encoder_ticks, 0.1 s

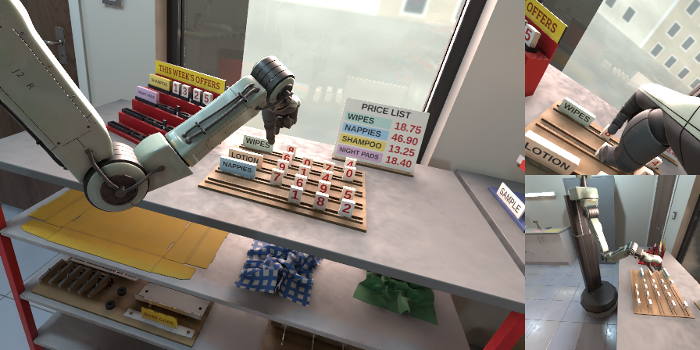R joints 4 22 105 34 -81 -32, 699 101 971, 25 21 -95, 75 58 32, 12, tips 20 34 149, 21 77 150, 8 53 89, -13 48 80. Torso joints 624. Base. Camera 173 -541 1269, 55 70 -46, 82 -56 14
2091,2295,3243,2435,1128,1683,12,20,34,149,21,77,150,8,53,89,-13,48,80,624,0,0,2048

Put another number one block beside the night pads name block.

2148,2329,3150,2493,1144,1595,12,20,34,149,21,78,150,8,53,89,-13,48,79,624,0,0,2048
